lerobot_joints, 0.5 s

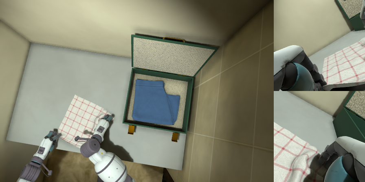R joints 22 12 -40 99 -16 -90 67, 602 -45 20, 1 -1 -100, 87 -49 1, 80, tips 22 8 153, 30 108 155, 5 108 154. L joints -5 44 -19 112 5 -21 37, 542 259 40, 44 -18 -88, -86 22 -47, 0, tips 18 -54 152, 31 -61 155, 5 -62 154. Torso joints 568. Base. Camera 629 -265 1330, 15 0 -99, -2 -100 0
{"right_j1.pos": 22.2, "right_j2.pos": 12.0, "right_j3.pos": -39.5, "right_j4.pos": 99.5, "right_j5.pos": -15.8, "right_j6.pos": -89.7, "right_j7.pos": 66.8, "right_grip.pos": 67, "right_thumb_x.pos": 21.7, "right_thumb_y.pos": 7.6, "right_thumb_z.pos": 152.5, "right_index_x.pos": 29.9, "right_index_y.pos": 108.1, "right_index_z.pos": 154.7, "right_middle_x.pos": 5.4, "right_middle_y.pos": 108.3, "right_middle_z.pos": 154.2, "left_j1.pos": -5.3, "left_j2.pos": 43.8, "left_j3.pos": -19.2, "left_j4.pos": 111.8, "left_j5.pos": 4.8, "left_j6.pos": -20.7, "left_j7.pos": 37.0, "left_grip.pos": 0, "left_thumb_x.pos": 17.8, "left_thumb_y.pos": -54.5, "left_thumb_z.pos": 152.2, "left_index_x.pos": 31.2, "left_index_y.pos": -61.2, "left_index_z.pos": 154.6, "left_middle_x.pos": 4.5, "left_middle_y.pos": -62.3, "left_middle_z.pos": 154.0, "t1.pos": 568.3, "forward.pos": 0.0, "left.pos": 0.0, "turn_left.pos": 0.0}

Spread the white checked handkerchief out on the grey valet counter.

{"right_j1.pos": 21.7, "right_j2.pos": 13.2, "right_j3.pos": -39.3, "right_j4.pos": 100.3, "right_j5.pos": -15.0, "right_j6.pos": -88.3, "right_j7.pos": 66.0, "right_grip.pos": 93, "right_thumb_x.pos": 21.1, "right_thumb_y.pos": -10.3, "right_thumb_z.pos": 152.3, "right_index_x.pos": 29.9, "right_index_y.pos": 121.7, "right_index_z.pos": 154.5, "right_middle_x.pos": 5.5, "right_middle_y.pos": 124.4, "right_middle_z.pos": 154.4, "left_j1.pos": -5.3, "left_j2.pos": 43.8, "left_j3.pos": -19.2, "left_j4.pos": 111.8, "left_j5.pos": 4.8, "left_j6.pos": -20.8, "left_j7.pos": 37.0, "left_grip.pos": 0, "left_thumb_x.pos": 25.1, "left_thumb_y.pos": -83.5, "left_thumb_z.pos": 139.3, "left_index_x.pos": 28.0, "left_index_y.pos": -39.5, "left_index_z.pos": 144.3, "left_middle_x.pos": 6.7, "left_middle_y.pos": -52.7, "left_middle_z.pos": 149.3, "t1.pos": 568.1, "forward.pos": 0.0, "left.pos": 0.0, "turn_left.pos": 0.0}
